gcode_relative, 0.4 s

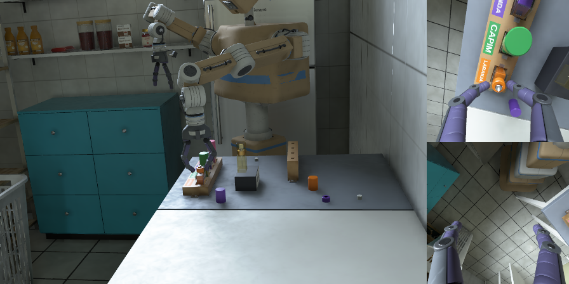R 308 -269 271, 0 0 -100, 0 100 0, 126, tips 0 -74 146, 0 74 147. L 532 329 83, 0 0 -100, -90 43 0, 29, tips 0 23 146, 0 -22 147. Base. Camera 1321 1584 581, -54 -80 -27, -81 58 -7

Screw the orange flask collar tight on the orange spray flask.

T2 G91 G1 X0.1 Y0.2 Z-0.2 A0.0 B0.2 C1.0 S18.1
T2 M100 (thumb) 0.0 -0.7 0.2
T2 M100 (index) 0.0 5.2 0.0
